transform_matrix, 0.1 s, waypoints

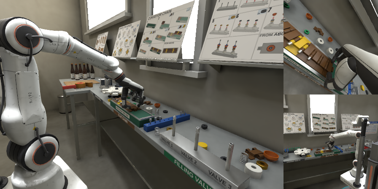R 579 33 51, -6 -19 -98, 96 -29 0, 28, tips 23 33 155, 23 101 156, 9 64 89, -14 60 80, -31 59 72. Base. Camera -39 -573 364, 72 64 -25, 67 -75 1
matrix: 0.281 0.958 -0.061 0.579 0.939 -0.288 -0.189 0.033 -0.198 -0.004 -0.980 0.051; gripper: 0.028; thumb: 0.023 0.033 0.155; index: 0.023 0.101 0.156; middle: 0.009 0.064 0.089; ring: -0.014 0.060 0.080; little: -0.031 0.059 0.072
base: 0.000 0.000 0.000

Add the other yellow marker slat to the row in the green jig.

matrix: 0.280 0.958 -0.068 0.579 0.938 -0.288 -0.190 0.033 -0.202 -0.011 -0.979 0.060; index: 0.023 0.100 0.156; middle: 0.009 0.063 0.098; ring: -0.014 0.058 0.088; little: -0.030 0.057 0.079
base: 0.000 0.001 0.000
